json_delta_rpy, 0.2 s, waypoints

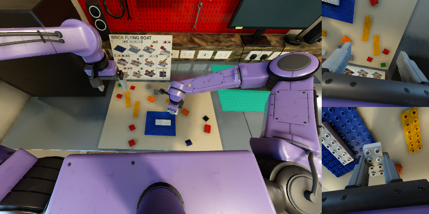R 399 -85 76, 0 -1 -100, 91 -41 0, 30. L 411 200 300, 0 0 -100, 0 100 0, 94. Base. Head -1 63. Camera 113 -1 684, 45 -1 -89, -2 -100 0

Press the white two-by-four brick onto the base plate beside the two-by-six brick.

{"right": {"position": {"x": -42.6, "y": 104.6, "z": 3.0}, "rotation": {"roll": 0.1, "pitch": 0.5, "yaw": 14.3}, "grip": 0.00}, "left": {"position": {"x": 0.0, "y": 0.1, "z": -0.1}, "rotation": {"roll": -0.1, "pitch": 0.5, "yaw": 0.0}}, "head": {"pan": 0.0, "tilt": -0.1}}
